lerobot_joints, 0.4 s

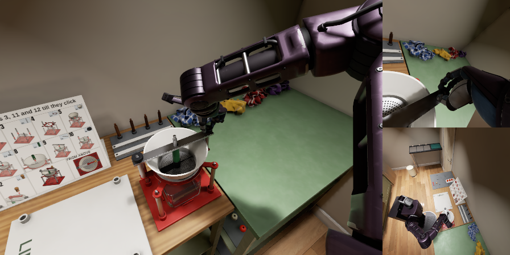R joints 132 31 -133 115 81 -77 119, 498 -160 256, 0 0 -100, 74 -68 0, 12, tips 16 27 103, 25 47 104, 4 56 106, -8 34 49, -18 34 44. Torso joints 725. Base. Head -14 41. Camera 134 -22 594, 73 -18 -66, -24 -97 0
{"j1.pos": 131.8, "j2.pos": 31.2, "j3.pos": -132.5, "j4.pos": 115.0, "j5.pos": 81.3, "j6.pos": -76.7, "j7.pos": 119.1, "grip.pos": 15, "thumb_x.pos": 15.8, "thumb_y.pos": 26.7, "thumb_z.pos": 103.4, "index_x.pos": 25.5, "index_y.pos": 46.7, "index_z.pos": 103.5, "middle_x.pos": 4.4, "middle_y.pos": 56.3, "middle_z.pos": 105.9, "ring_x.pos": -8.3, "ring_y.pos": 34.5, "ring_z.pos": 48.5, "little_x.pos": -18.1, "little_y.pos": 34.1, "little_z.pos": 43.7, "t1.pos": 725.1, "forward.pos": 0.0, "left.pos": 0.0, "turn_left.pos": 0.0, "pan.pos": -14.0, "tilt.pos": 41.0}

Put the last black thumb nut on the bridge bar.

{"j1.pos": 135.1, "j2.pos": 11.8, "j3.pos": -146.5, "j4.pos": 98.2, "j5.pos": 112.0, "j6.pos": -80.0, "j7.pos": 141.4, "grip.pos": 0, "thumb_x.pos": 16.5, "thumb_y.pos": 39.6, "thumb_z.pos": 99.4, "index_x.pos": 21.0, "index_y.pos": 42.1, "index_z.pos": 102.3, "middle_x.pos": 4.3, "middle_y.pos": 46.9, "middle_z.pos": 102.6, "ring_x.pos": -8.3, "ring_y.pos": 34.6, "ring_z.pos": 48.4, "little_x.pos": -18.1, "little_y.pos": 35.1, "little_z.pos": 42.8, "t1.pos": 724.8, "forward.pos": -0.1, "left.pos": 0.0, "turn_left.pos": 0.0, "pan.pos": -13.9, "tilt.pos": 41.0}
